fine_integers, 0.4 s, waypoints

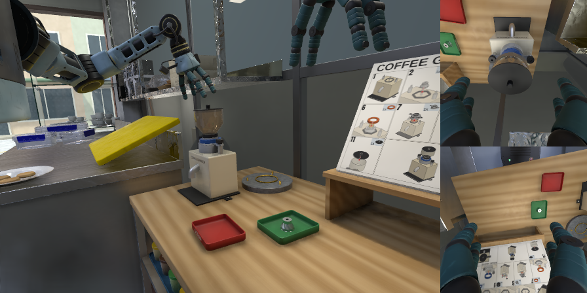R 564 -78 389, 0 0 -100, 0 100 0, 112, tips 19 -66 131, 19 66 131, -19 66 131, -19 -66 131. L 500 436 350, 34 5 -94, -16 99 0, 112, tips 19 75 126, 19 -75 126, -19 -75 126, -19 75 126. Base. Camera 256 -387 324, 35 92 -18, 93 -36 -6
56405,-7797,38917,0,-31396,35,11170,1857,-6585,13116,1857,6570,13121,-1857,6570,13121,-1857,-6569,13122,49961,43623,34999,-2264,27795,380,11170,1857,7475,12567,1857,-7478,12553,-1857,-7477,12553,-1857,7482,12551,0,0,0

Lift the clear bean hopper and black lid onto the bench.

56431,-7799,38899,0,-31403,52,11170,1857,-6583,13116,1857,6567,13122,-1857,6567,13122,-1857,-6567,13122,52631,43287,29039,-2263,27830,349,11170,1857,7546,12577,1857,-7483,12535,-1857,-7481,12536,-1857,7483,12535,-9,-1,1
